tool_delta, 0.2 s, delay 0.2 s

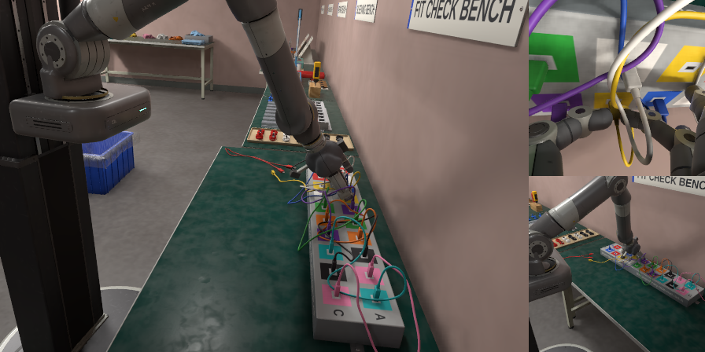R 260 457 996, 60 78 17, -6 -17 98, 8, tips 0 -17 158, 30 96 176, 0 14 162, -30 96 176. Base. Camera 1280, 2 39 92, 100 -6 0

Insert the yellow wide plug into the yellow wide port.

R495502484500500500516t500493501i500528482m500510497r500527483 B500500500
